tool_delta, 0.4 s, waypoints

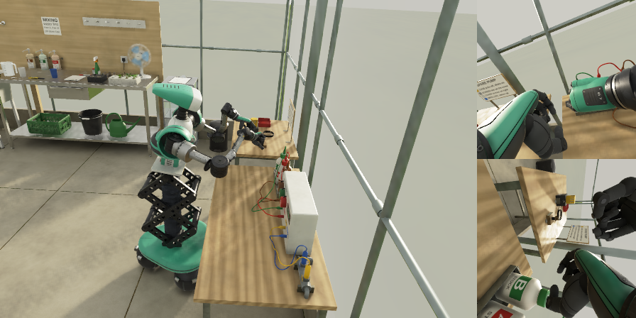R 207 894 1936, 76 65 -2, 3 -1 100, 14, tips 17 27 106, 17 67 108, 6 44 75, -10 40 67, -21 39 60. L 107 838 2008, 27 93 -26, -94 19 -27, 14, tips 18 -26 106, 17 -67 108, 7 -43 74, -10 -40 66, -22 -39 59. Base. Camera 1111, 2 45 89, 100 -5 0

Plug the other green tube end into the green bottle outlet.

done
